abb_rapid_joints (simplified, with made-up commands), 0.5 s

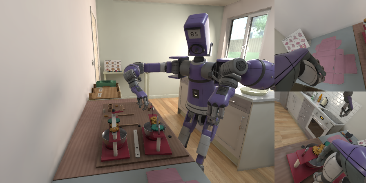R joints 106 50 -91 94 118 -62 -51, 481 -122 180, -2 2 -100, 5 100 2, 28, tips 15 25 124, 23 68 125, 7 68 125, -10 40 66. L joints 106 71 -73 106 69 -76 41, 521 331 274, 0 0 -100, -100 -8 0, 0, tips 14 -41 124, 24 -50 125, 6 -50 125, -10 -41 61. Torso joints 487. Base. Camera 1086 544 542, -62 -73 -28, -76 65 0
T_ROB_R: MoveAbsJ [106.1,49.5,-90.9,93.7,117.8,-61.5,-51.0], v10, fine, tool0;
T_ROB_R: g_MoveTo 28.3;
T_ROB_R: Set_thumb [15.0,25.0,123.9];
T_ROB_R: Set_index [23.3,68.2,125.3];
T_ROB_R: Set_middle [6.5,68.4,124.9];
T_ROB_R: Set_ring [-9.9,40.1,65.6];
T_ROB_L: MoveAbsJ [105.6,70.6,-73.0,106.4,69.3,-75.7,40.9], v10, fine, tool0;
T_ROB_L: g_MoveTo 0.0;
T_ROB_L: Set_thumb [14.2,-41.0,123.8];
T_ROB_L: Set_index [23.7,-49.6,124.9];
T_ROB_L: Set_middle [5.8,-49.8,124.8];
T_ROB_L: Set_ring [-9.7,-41.1,60.8];
Set_torso [486.6];
Set_base [0.0,0.0,0.0];

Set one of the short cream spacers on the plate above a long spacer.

T_ROB_R: MoveAbsJ [108.0,61.9,-95.2,99.9,110.1,-51.9,-34.6], v150, fine, tool0;
T_ROB_R: Set_thumb [15.3,25.7,123.9];
T_ROB_R: Set_index [23.3,68.1,125.3];
T_ROB_R: Set_middle [6.5,68.5,124.8];
T_ROB_R: Set_ring [-9.9,40.3,65.2];
T_ROB_L: MoveAbsJ [105.9,70.6,-72.8,106.5,69.4,-76.0,40.9], v10, fine, tool0;
T_ROB_L: Set_thumb [14.6,-44.5,122.8];
T_ROB_L: Set_index [23.2,-48.3,124.4];
T_ROB_L: Set_middle [6.4,-48.2,124.0];
T_ROB_L: Set_ring [-9.7,-41.2,60.7];
Set_torso [485.2];
Set_base [0.0,0.1,0.0];
